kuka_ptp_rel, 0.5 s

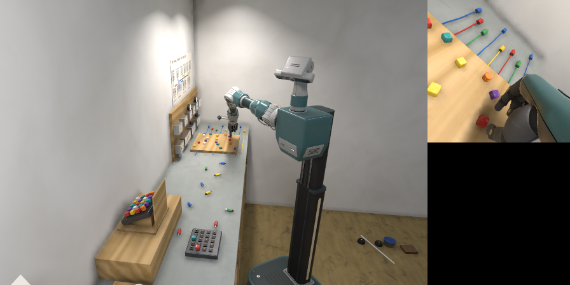R joints -52 104 -73 62 58 14 167, -41 -832 62, -1 1 -100, -45 -89 0, 12, tips 15 27 125, 15 66 125, 6 44 74, -10 40 66, -22 39 60. Torso joints 778. Base. Camera 941 1001 866, -38 -84 -39, -91 42 0

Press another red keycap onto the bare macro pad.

PTP_REL {A1 -7.73, A2 -0.68, A3 7.56, A4 -1.63, A5 -3.29, A6 -0.41, A7 5.04}
GRIP(16.0)
SET_thumb({thumb_x -0.6, thumb_y -1.5, thumb_z 0.0})
SET_index({index_x 0.1, index_y 3.3, index_z 0.1})
